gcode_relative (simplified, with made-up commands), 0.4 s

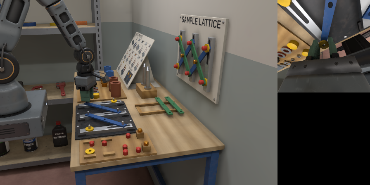R 356 94 54, 0 0 -100, -48 -88 0, 28. Base. Camera 298 -921 440, 26 90 -34, 96 -28 0

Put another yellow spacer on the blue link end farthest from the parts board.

G91 G1 X-0.2 Y0.0 Z-10.2 A0.0 B0.0 C0.0 S0.0
